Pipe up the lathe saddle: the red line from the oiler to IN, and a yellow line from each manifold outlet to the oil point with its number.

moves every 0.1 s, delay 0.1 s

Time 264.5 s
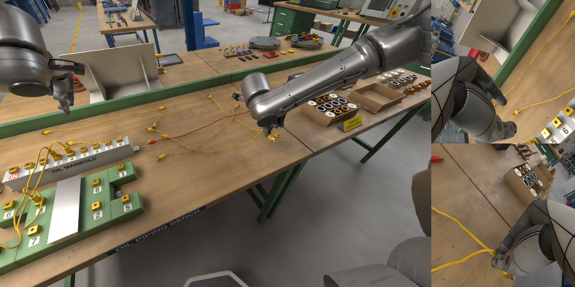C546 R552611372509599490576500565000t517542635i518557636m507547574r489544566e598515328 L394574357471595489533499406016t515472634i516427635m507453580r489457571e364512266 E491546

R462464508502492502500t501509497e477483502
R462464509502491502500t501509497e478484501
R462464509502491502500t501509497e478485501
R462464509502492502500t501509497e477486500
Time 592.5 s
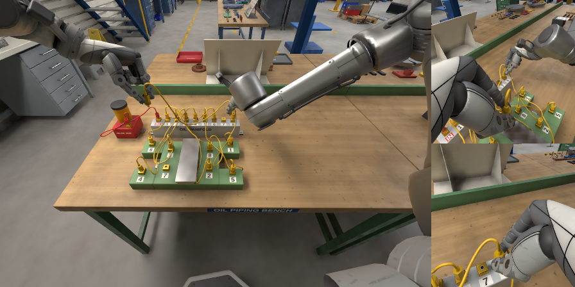C546 R518599389461586534566500575002t516538634i517563636m507549568r489547560e595515330 L459558344542586470442500418002t516463635i518439637m507451568r489453560e363525274 E491546

Rt508518494 Lt498480493
Rt508518494 Lt498479493i499522491
Rt508518494 Lt498479493
Rt508518494 Lt498479493
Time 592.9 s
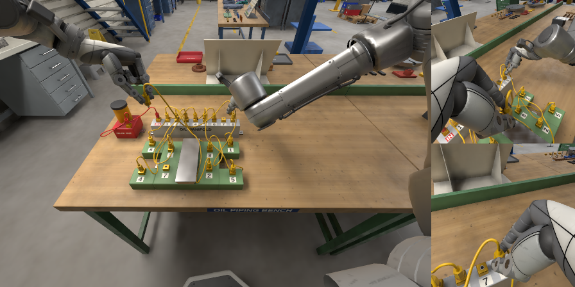C546 R518599389461586534566500575002t516538634i517563636m507549568r489547560e595515330 L459558344542586470442500418002t516463635i518440637m507451568r489453560e363525274 E491546

Rt508518494 Lt499478492
Rt508518494 Lt499478492i504522491
Rt508518494 Lt499478492
Rt508518494 Lt498478492
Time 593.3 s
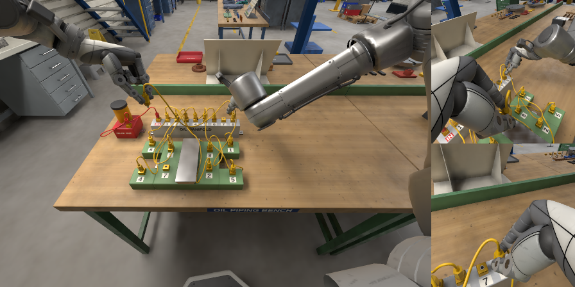C546 R518599389461586534566500575002t516538634i517563636m507549568r489547560e595515330 L459558344542586470442500418002t516464635i517440637m507451568r489453560e363525274 E491546

R500500499t508518494 Lt498477492
R495504503t508518494e495509506 Lt498477492
R489509508501500498500t508518494e490520512 Lt498477492
R486511511t508518494e488526514 Lt498477492
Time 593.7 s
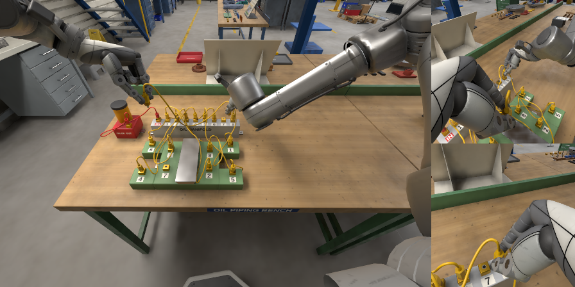C546 R517601390462586534566500575002t516538634i517563636m507549568r489547560e595517331 L459558344542586470442500418002t516464635i517440637m507451568r489453560e363525274 E491546

R486512511501500498500t508519493i504479492e489526513 Lt498477492
R492509507t508518494i504480493e493522509 Lt497477492
R497507501t508518494e499518505 Lt497477492
R501505499t502519494e502516503 Lt497477492
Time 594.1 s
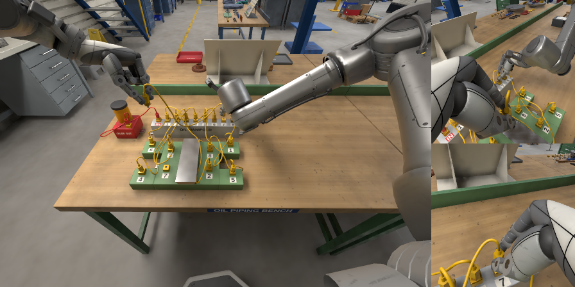C546 R512606394464587535566497575002t516538634i519563636m507549568r489547560e591526335 L459558344542586470442500418002t516464635i517440637m507451568r489453560e363525274 E491546

R501506499t502522492i502476490e501516503 Lt497477492
R501506500t503527489i503472487e503514502 Lt497477492
R501507499t503530487i503469485e501514502 Lt497477492
Rt504534485i505466482e502510501 Lt497477492
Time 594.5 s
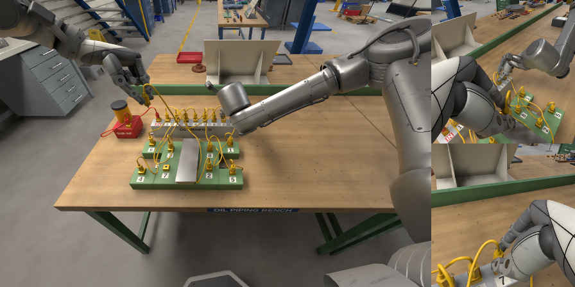C546 R512608395465587535566497575002t516538635i518562636m507549567r489547560e592532336 L459558344542586470442500418002t516464635i517440637m507451568r489453560e363525274 E491546

Rt505537483i507463480 Lt497477492
R501503500t505538481i508462478 Lt497477492
Rt505539481 Lt496477492
Rt505539481 Lt496477492
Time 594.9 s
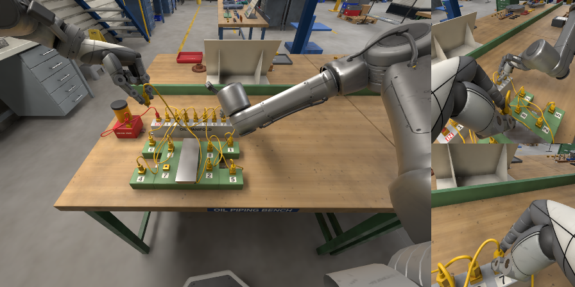C546 R512608395464587535566496575001t516538634i517562636m507549567r489547560e593534337 L459558344542586470442500418002t516464635i517440637m507451568r489453560e363525275 E491546

Rt505539481i508462479 Lt496477492
R501505499t505539481 Lt496477492
R501508499t505539481e501514502 Lt496477492
R501510499t505539481e503518502 Lt496477492
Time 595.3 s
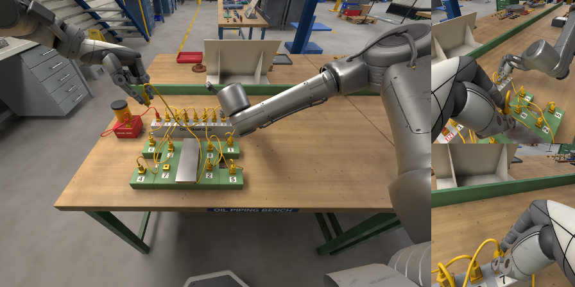C546 R512608395464586536566496575001t516538635i517562636m507549567r489547560e593534337 L459558344542586470442500418002t516464635i517440637m507451568r489453560e363525275 E491546

R502513500t505539481e501519502 Lt496477492
R501515500t505538481e500518502 Lt496477492
R501515500t505538481m500500501e502518501 Lt495477492
R502515499t505538481e500515501 Lt495477492
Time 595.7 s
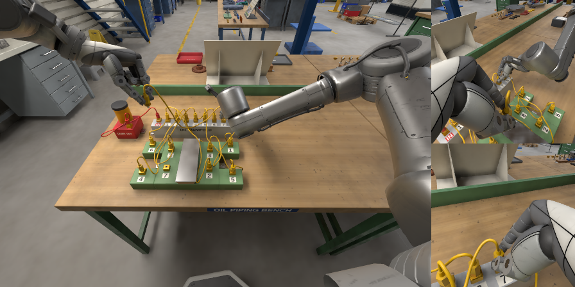C545 R512609395464586536566496575001t517538634i517562636m507549566r489547560e594540338 L459558345542586470442500418002t516464635i517440637m507451568r489453560e363526275 E491546

Rt505538481e500510501 Lt495477492
Rt505538481 Lt495477492
Rt505538481 Lt495477492
Rt505538481 Lt495477492
Rt505537481 Lt495477492
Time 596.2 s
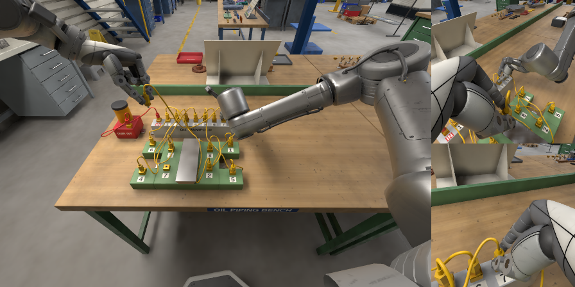C545 R512610395465586536566496575000t517539634i517562636m507548566r489547560e594542338 L459558345542586470442500419002t516464635i517440637m507451568r489453560e363526275 E491546

R501507499t505537481 Lt495477492
R501504499t505537481 Lt495477492
R501502499t505537481 Lt495477492
R502501499t505537481 Lt495477492
